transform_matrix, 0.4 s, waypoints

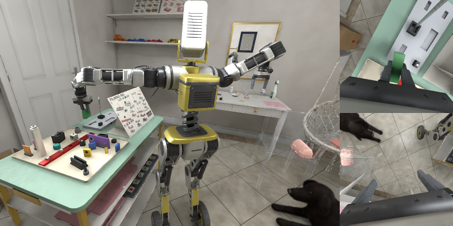R 192 -649 339, 0 0 -100, 0 100 0, 110. L 415 627 136, 19 -5 -98, -27 -96 0, 24. Base. Camera -738 345 560, 89 -27 -37, -28 -96 4
right matrix: -1.000 0.000 0.000 0.192 0.000 1.000 0.000 -0.649 0.000 0.000 -1.000 0.339; gripper: 0.110
left matrix: 0.944 -0.266 0.194 0.415 -0.262 -0.964 -0.049 0.627 0.200 -0.004 -0.980 0.136; gripper: 0.024
base: 0.000 0.000 0.000

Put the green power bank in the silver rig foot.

right matrix: -1.000 0.000 0.000 0.192 0.000 1.000 0.000 -0.649 0.000 0.000 -1.000 0.338
left matrix: 0.831 -0.527 0.177 0.438 -0.517 -0.850 -0.102 0.602 0.204 -0.007 -0.979 0.095; gripper: 0.000
base: 0.000 0.000 0.001
